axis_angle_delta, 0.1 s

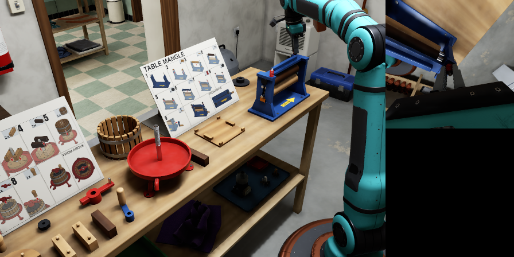R 610 -421 209, -12 -12 -98, 71 -70 0, 15. Base. Camera -119 894 765, 61 -57 -55, -70 -71 -4

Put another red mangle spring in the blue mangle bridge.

position: 0.0 0.1 -0.3; gripper: 0.0
base: 0.0 0.0 0.0
